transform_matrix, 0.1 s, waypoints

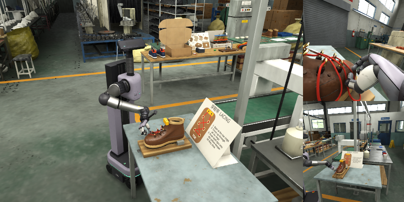R 555 -317 95, 72 -13 -69, 8 -96 26, 4, tips 15 28 90, 15 52 91, 6 37 62, -8 34 55. Base. Camera 1423 -1220 968, -61 66 -44, 74 68 -1
matrix: 0.695 0.076 0.715 0.555 0.238 -0.963 -0.129 -0.317 0.679 0.260 -0.687 0.095; gripper: 0.004; thumb: 0.015 0.028 0.090; index: 0.015 0.052 0.091; middle: 0.006 0.037 0.062; ring: -0.008 0.034 0.055
base: 0.000 0.000 0.000

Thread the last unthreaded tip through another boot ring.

matrix: 0.696 0.076 0.714 0.556 0.237 -0.963 -0.128 -0.317 0.678 0.259 -0.688 0.094; gripper: 0.000; thumb: 0.015 0.032 0.090; index: 0.016 0.047 0.091
